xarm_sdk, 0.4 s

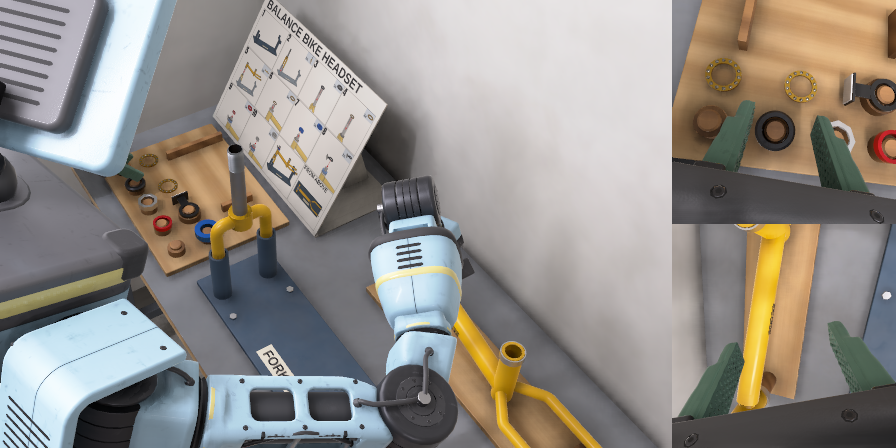R 593 -297 213, 23 -18 -96, -97 -8 -21, 71. L 516 388 80, 61 -19 -77, -30 -95 0, 48. Base. Camera -160 -758 1276, 51 46 -73, 68 -73 2
right.set_servo_cartesian([592.8, -296.9, 213.4, -167.4, -11.2, -87.7])
right.set_gripper_position(549)
left.set_servo_cartesian([516.2, 388.4, 80.2, -179.9, -39.8, -17.5])
left.set_gripper_position(371)
base.move(0.0, 0.0, 0.0)

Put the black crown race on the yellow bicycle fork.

right.set_servo_cartesian([630.4, -345.4, 195.0, -165.4, -10.7, -104.8])
left.set_servo_cartesian([516.3, 388.1, 80.3, -179.8, -39.7, -17.6])
base.move(0.1, 0.1, 0.0)
